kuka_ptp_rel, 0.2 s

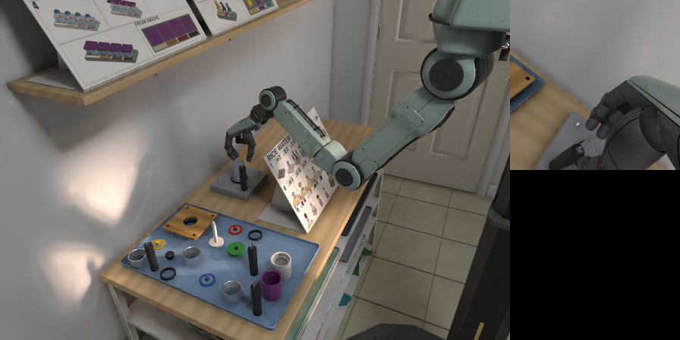R joints 7 27 96 10 -87 -14, 721 -20 177, 0 0 -100, 99 17 0, 36, tips 19 29 149, 31 84 150, 8 84 150, -13 48 79. Torso joints 680. Base. Camera -70 902 877, 53 -66 -53, -80 -59 -6

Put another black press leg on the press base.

PTP_REL {A1 0.04, A2 0.06, A3 0.08, A4 0.02, A5 -0.15, A6 0.00}
GRIP(36.1)
